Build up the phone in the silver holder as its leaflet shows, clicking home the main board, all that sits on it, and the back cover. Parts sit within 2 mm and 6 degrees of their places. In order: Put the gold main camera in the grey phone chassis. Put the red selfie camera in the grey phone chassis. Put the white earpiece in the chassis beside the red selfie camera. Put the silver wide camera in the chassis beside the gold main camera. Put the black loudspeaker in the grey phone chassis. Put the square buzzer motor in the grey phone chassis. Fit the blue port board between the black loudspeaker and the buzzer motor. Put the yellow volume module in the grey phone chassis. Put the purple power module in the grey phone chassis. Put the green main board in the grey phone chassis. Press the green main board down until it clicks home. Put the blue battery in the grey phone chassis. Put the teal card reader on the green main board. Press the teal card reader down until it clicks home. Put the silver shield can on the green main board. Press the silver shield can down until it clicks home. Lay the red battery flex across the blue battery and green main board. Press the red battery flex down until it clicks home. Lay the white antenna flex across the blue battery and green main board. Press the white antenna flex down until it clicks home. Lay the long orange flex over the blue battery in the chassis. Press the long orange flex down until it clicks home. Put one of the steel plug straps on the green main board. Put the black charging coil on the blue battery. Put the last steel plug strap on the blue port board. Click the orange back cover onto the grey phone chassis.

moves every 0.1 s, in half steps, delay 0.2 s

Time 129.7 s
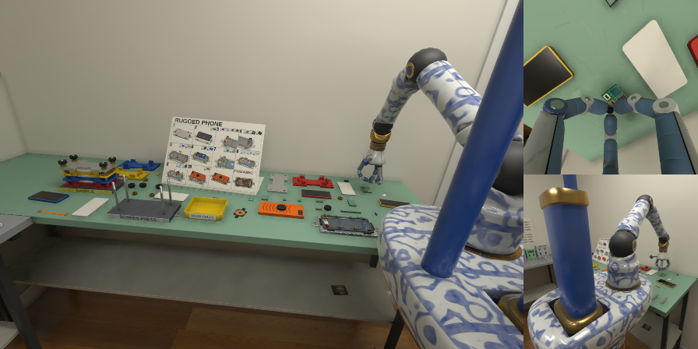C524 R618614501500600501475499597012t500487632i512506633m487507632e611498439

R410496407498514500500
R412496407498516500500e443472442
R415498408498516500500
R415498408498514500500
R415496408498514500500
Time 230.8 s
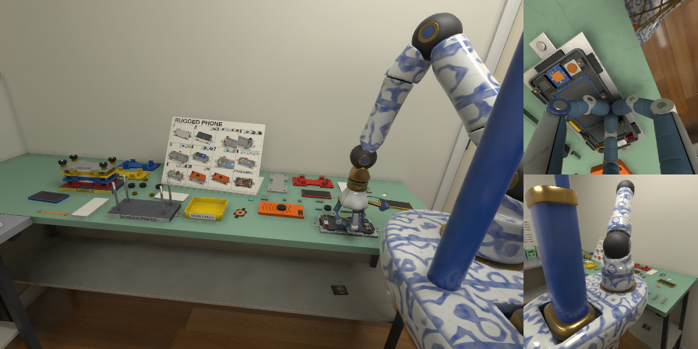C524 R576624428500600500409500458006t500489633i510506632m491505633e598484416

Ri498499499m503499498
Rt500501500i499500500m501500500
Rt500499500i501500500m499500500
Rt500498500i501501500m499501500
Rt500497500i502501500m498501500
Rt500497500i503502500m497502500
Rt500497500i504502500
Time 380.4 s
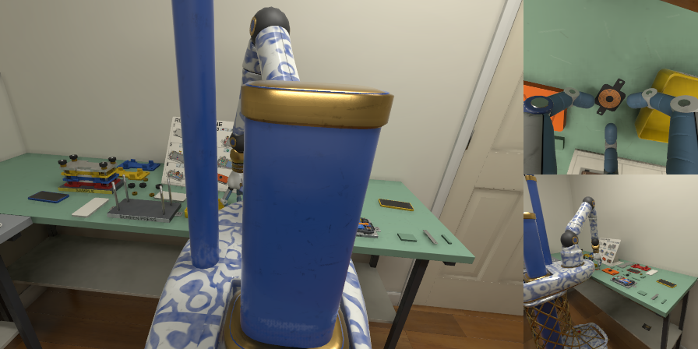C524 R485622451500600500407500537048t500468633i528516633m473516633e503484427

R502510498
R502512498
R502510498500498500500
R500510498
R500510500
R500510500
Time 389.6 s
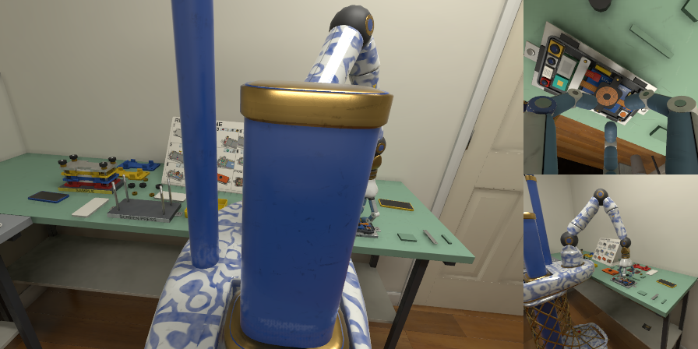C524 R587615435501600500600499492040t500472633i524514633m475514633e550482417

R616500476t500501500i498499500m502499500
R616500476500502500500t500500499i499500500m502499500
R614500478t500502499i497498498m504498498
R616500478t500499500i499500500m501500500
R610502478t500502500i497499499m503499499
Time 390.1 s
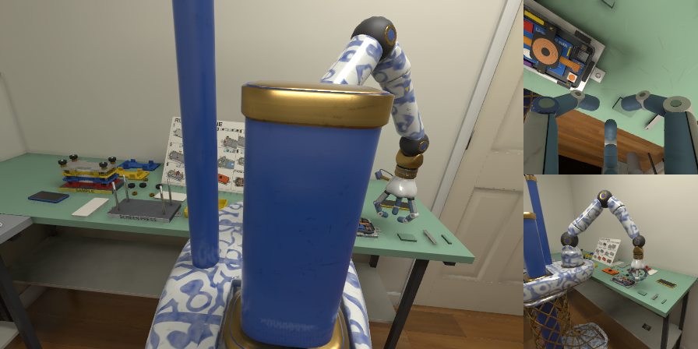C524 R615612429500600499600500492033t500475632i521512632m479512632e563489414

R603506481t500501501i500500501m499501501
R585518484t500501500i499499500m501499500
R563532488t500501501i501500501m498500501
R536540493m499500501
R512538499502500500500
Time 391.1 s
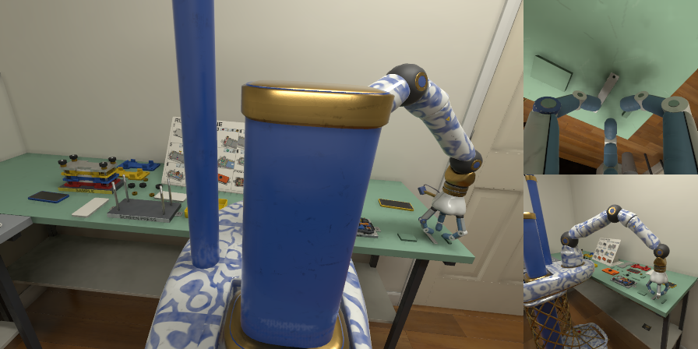C524 R647621423499600500600501491030t500477633i520511632m480511633e584510410

R489498507
R479498510500500498500
R483498508
hold
hold
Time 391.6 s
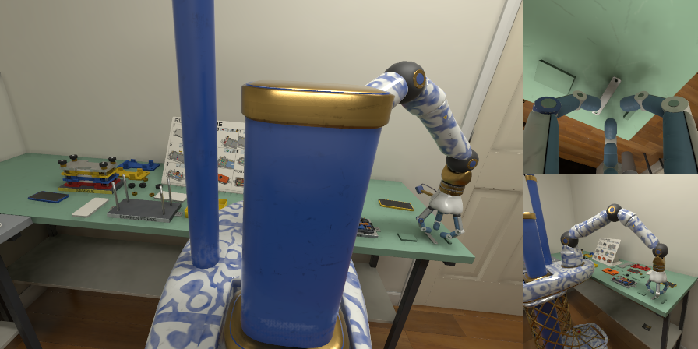C524 R645621425500600500600500492030t500477633i520511632m480511633e582508411

hold
hold
R500504500
R500508500500498502500
R500510500
R498510500
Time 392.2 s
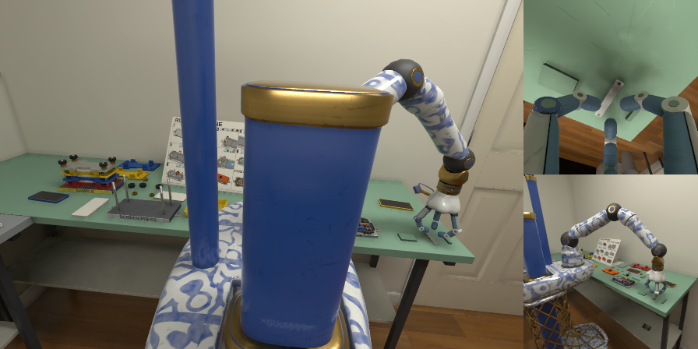C524 R644622425501600500600499491030t500477633i520511632m480511633e582508412

R498512500
R500512500
R500510500
R500508500
R500510500
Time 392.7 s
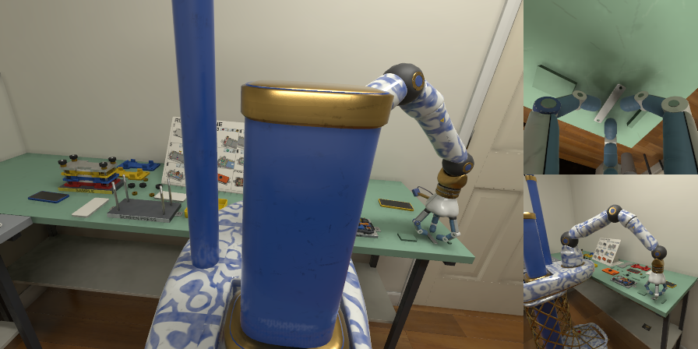C524 R644625425500600500600500492030t500477633i520511632m480511633e583510412

R500510500
R500510500
R500510500
R500510500
R500510500
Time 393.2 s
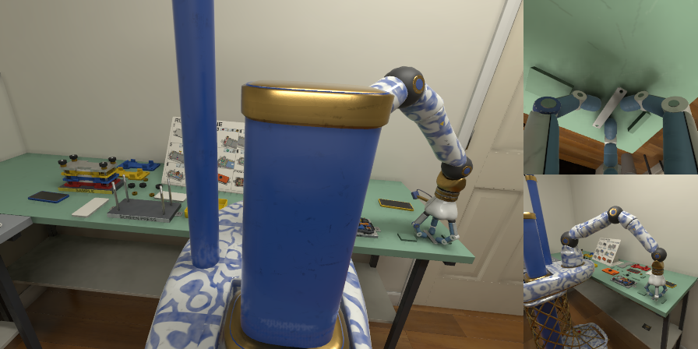C524 R644627425500600500600500492030t500477633i520511632m480511633e584512412

R500500500
hold
hold
hold
hold
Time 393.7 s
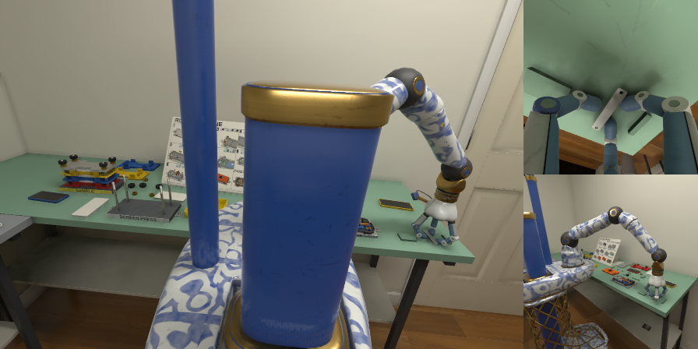C524 R644628425500600500600500492030t500477633i520511632m480511633e584512412

Ri500501501
R500496500
R500490500
R500490500t500505500i495497500m505497500
Rt500511500i491494500m509495500
Rt500502499i497498498m503498498
Rt500500498i498498497m502498497
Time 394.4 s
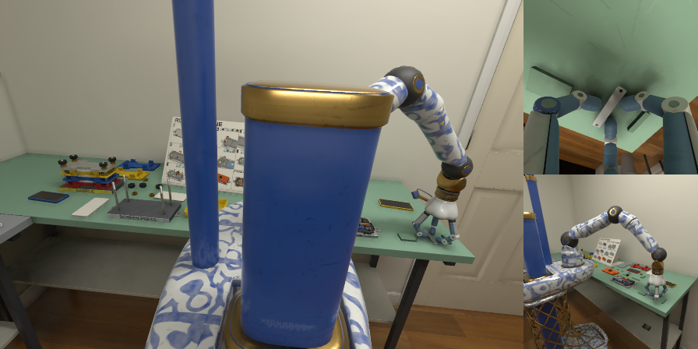C524 R644626425500600500600500492028t500478633i519512633m481511633e583511412

Rt500501498i497497497m503497497
Rt500504499i496497498m504497498
R498498500t500503500
hold
Rm502498499
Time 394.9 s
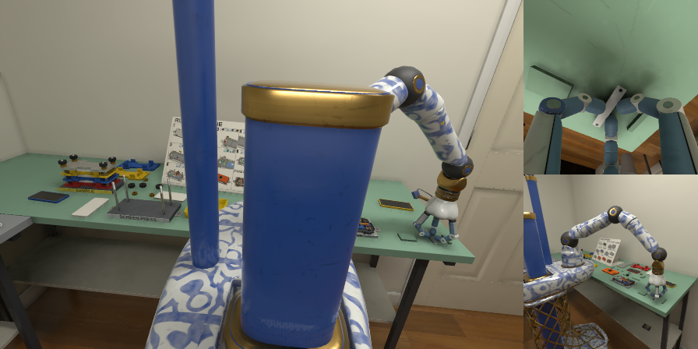C524 R645626425500600500600500492016t500484631i514509632m486509631e583512412

hold
hold
R498480498t500502499
R494458501
R480440504
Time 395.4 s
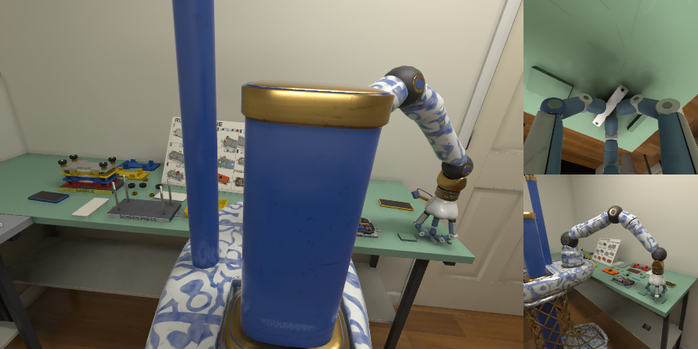C524 R645626425500600500600500492015t500484632i513510632m488508631e583511412

R459436508i498498500m501498500
R425452515500498500500
R397476521
R384492524498498502500
R380496525498496502500
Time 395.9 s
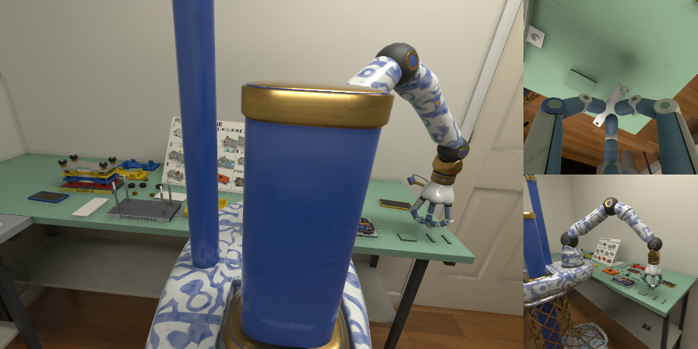C524 R635613426501600500600499493013t500484633i511508631m489508631e574498412

R386500522
R391502522500498502500
R407512518
R429524514
R459536510
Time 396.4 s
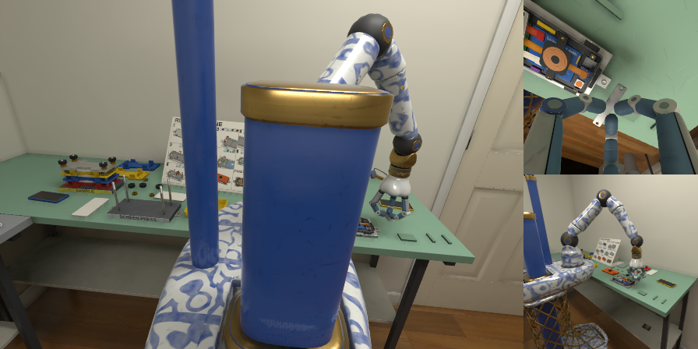C524 R605613432500600500600500495013t500484633i511508632m489507631e558485415

R482538504
R494526501
hold
R500500500
hold
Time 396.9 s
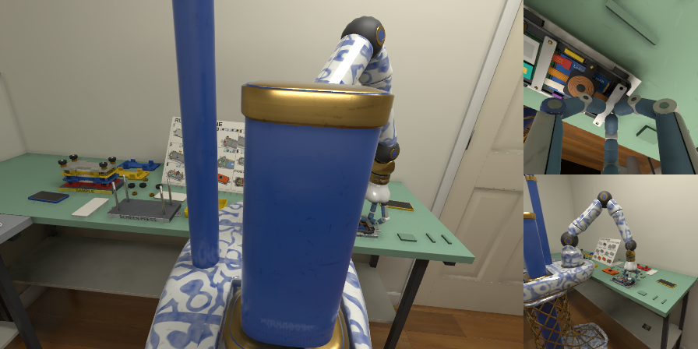C524 R595620434500600500600500495013t500484633i511508632m489507631e557487418

R502500500500498500500
hold
R500500500500502500500
R502502500500508500500
hold
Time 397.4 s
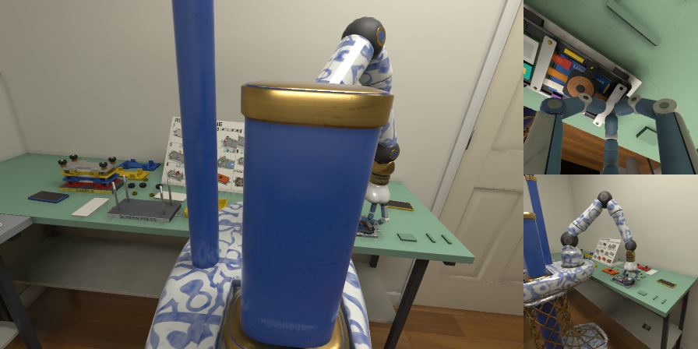C524 R595621434500600500600500496013t500484633i511508632m489507631e557487418

hold
R500500500
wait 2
R500500500500502500500
R498502500
R498506500
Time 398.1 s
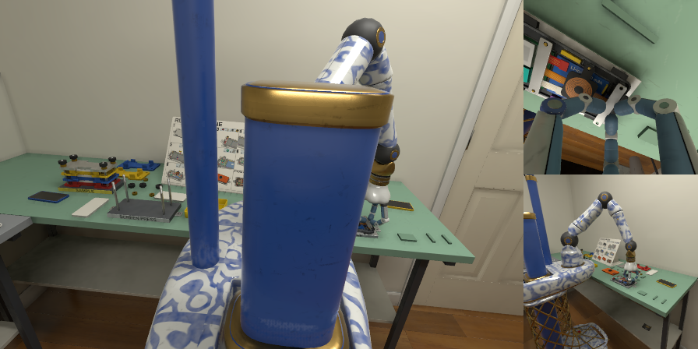C524 R595621434500600500600500492013t500484633i511508632m489507631e557488418

R500506500
R500504500502500498500
hold
R500500500500500500500t500504498i498498499m502498499
hold
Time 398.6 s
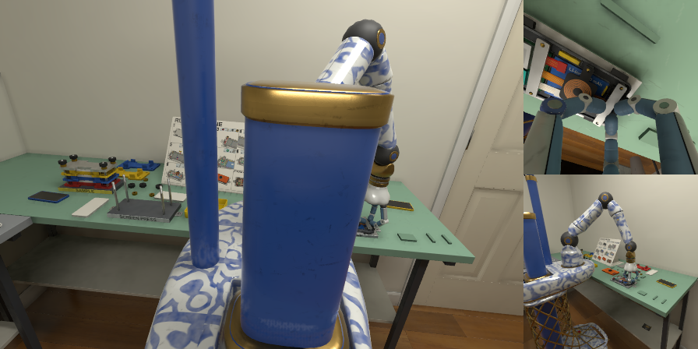C524 R595622435500600500600500491013t500484633i511508632m489507631e558488419

hold
Rt500503498i499498499m501498499
Rt500500499i502500500m498500500
Rt500498500i505501501m495501501
Rt500497500i506502501m494502501
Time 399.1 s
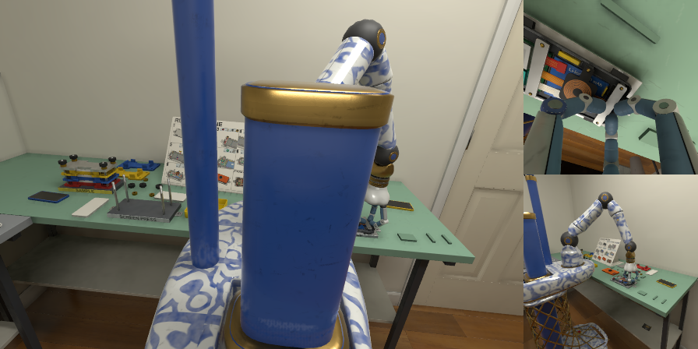C524 R595622435500600500600500491012t500484633i510508632m489507632e558489419

Ri505502501
hold
hold
hold
R500494500
R500488500t500497500i502501500m498501500
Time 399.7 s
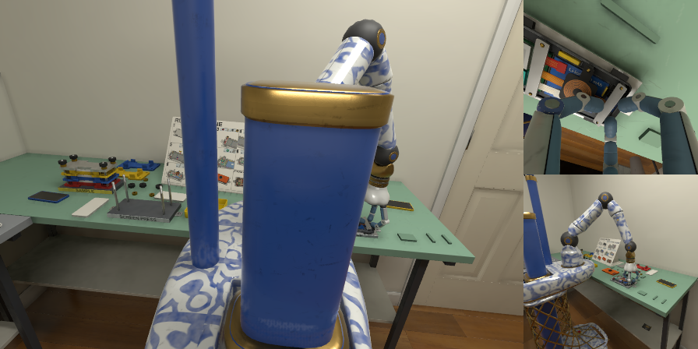C524 R595622435500600500600500492023t500481633i517510633m483509632e558489419

R500484500t500492500i507504500m493504500
R498486500t500488500i510505500m490506500
R498492500t500491500
hold
hold
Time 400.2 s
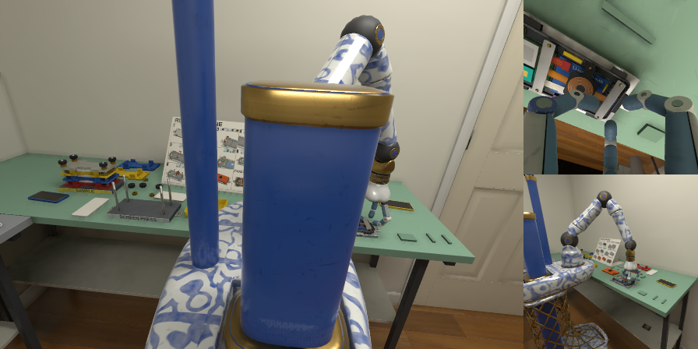C524 R595619435500600500600500491040t500471633i524514633m476514633e556487418

hold
R498500502503500490500t500501500i497499500m503499500
R496500504505500484500t500507500i495498500m504498500
R496498502503500488500t500504500m504498500
Rt500506500i495497500m504497500
Rt500504500m504497500
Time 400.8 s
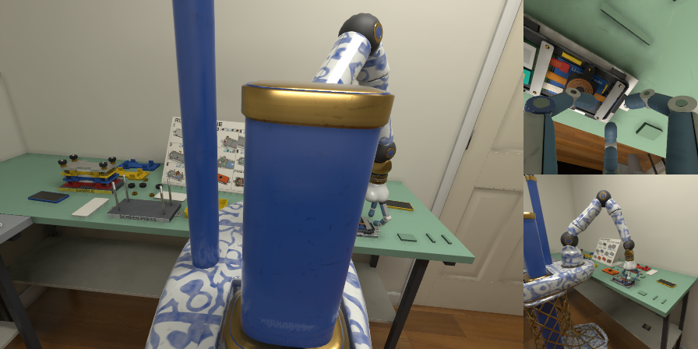C524 R595619435506600502599494491042t500471633i525514633m475515633e555485418

Rt500502499i497498499m502498499
Rt500501500i499499500m502499500
Rt500500499i498499499m502499499
Rt500501499i496498498m504498498
Rt500499500i499500500m501500500
Rt500500501i501501501m499501501
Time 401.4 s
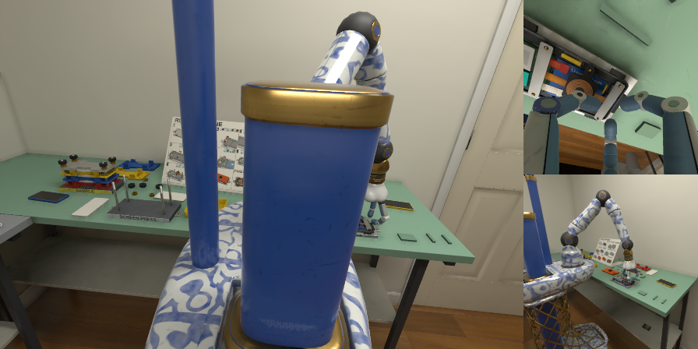C524 R595619435508600502599492491030t500477632i519511632m480511632e554485418

hold
hold
R500502500500500498500
R500504502
R500506502
R500508500
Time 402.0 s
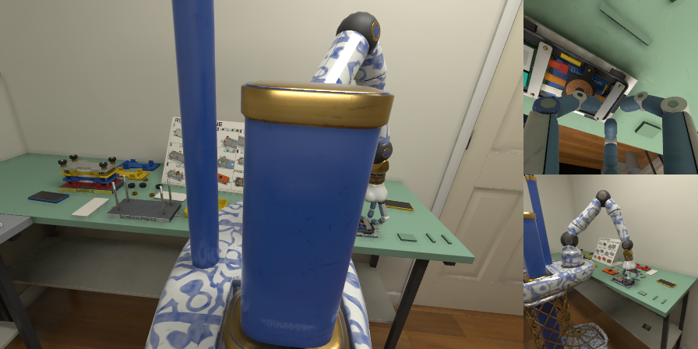C524 R595620435509600502599491491029t500477633i519511633m480511632e554485418

R500508500
R500508500
R500506500
hold
hold
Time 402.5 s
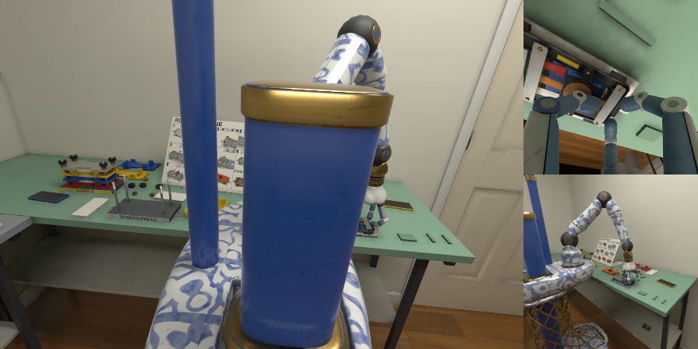C524 R595622435509600502599491491029t500477633i519511633m480511632e555487419

Rt500503500i498499500m502499500
Rt500508500i496497500m506496500
Rt500505500i496497500m509495500
Rt500504500i496497500m504498500
Rt500503500i496498500m504498500
Rt500503500i496498500
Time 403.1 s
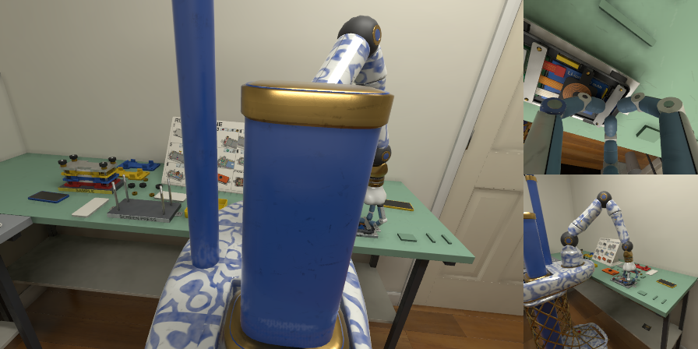C524 R595622435509600502599491491018t500483633i515509633m487508633e555487419

Rt500500499i499499499m501499499
Rt500502498i496498497m504497497
Rt500500499i499500500m501500500
Rt500502499i497499499m502499499
Ri498499499m502499499
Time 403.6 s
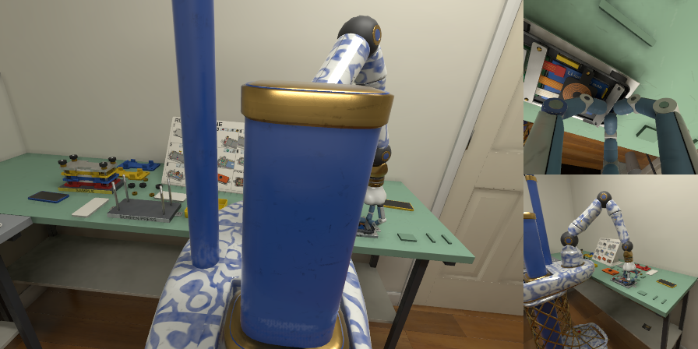C524 R595622435509600502599491491009t500486631i511506631m490505631e555487419

Rt500502500
Ri498499499
Rt500499502i501500502m498501502
R500498500t500500501i502501502m497501502
R500496500t500500502m497501502
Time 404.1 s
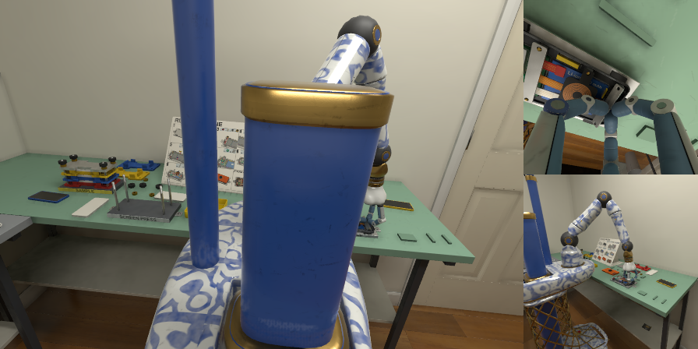C524 R595622435509600502599491491005t500488631i508505630m492505631e555487419

R500492500t500500501
R500488500
R500488500
Rt500500499
hold
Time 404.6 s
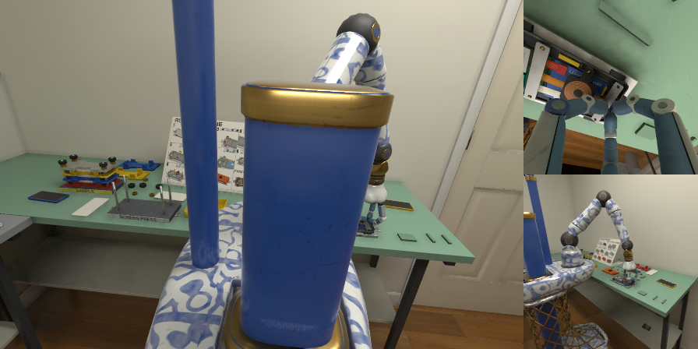C524 R595620435509600502599491491009t500487633i510506632m489506633e554486419

hold
R500502498500500502500t500499500i501500500
R505506488500500518500t500494500i506503500m495503500
R508510477497500532500t500488500i511506500m490506500
R508508481498500524500m490506500
hold
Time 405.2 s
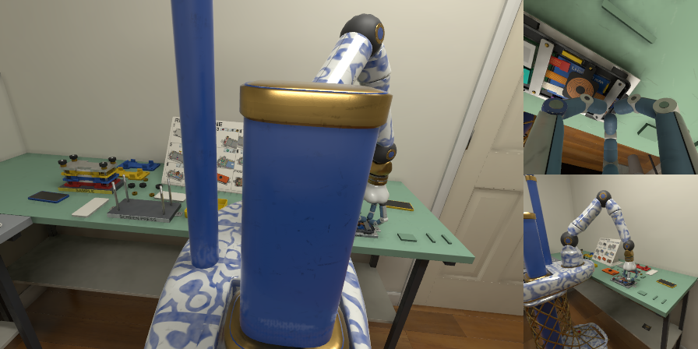C524 R595620434501600502600499491016t500484632i513508632m487507633e556486417

R498500500500500502500m497502500
hold
R502500500
hold
hold
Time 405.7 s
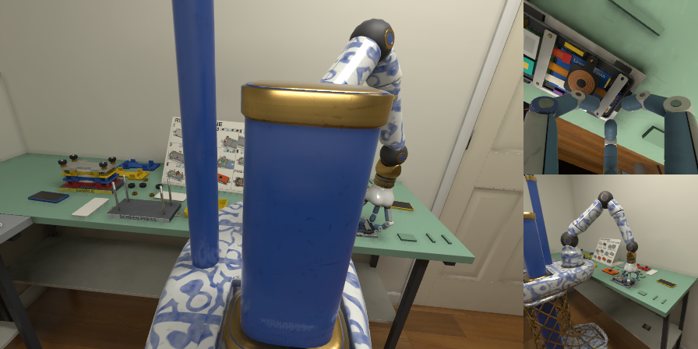C524 R595621432493600501599507491034t500475632i521512632m478512633e561488416

R500500500
R500502500
R500506500
R500508500
R500506500
R502504500
R502504500
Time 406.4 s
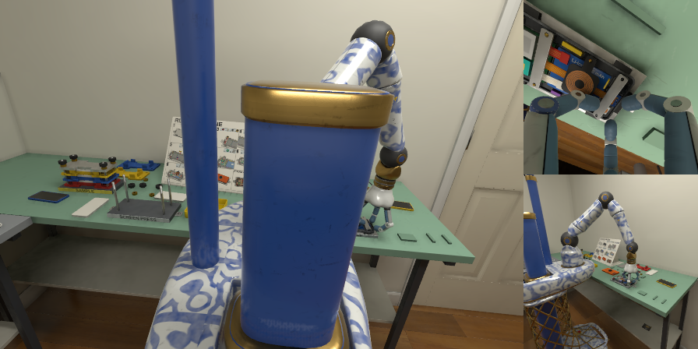C524 R596622432493600501599507492034t500475632i521512632m478512633e562489416

R502502500
R504500500
hold
R504500500
hold
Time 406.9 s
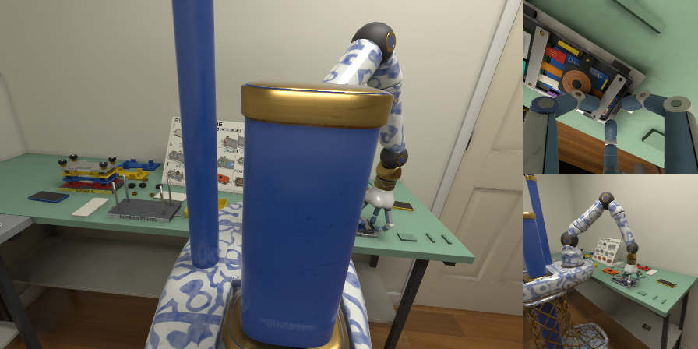C524 R596623432493600501599507492034t500475632i521512632m478512633e563490416

hold
R502498500
hold
R504500500
hold
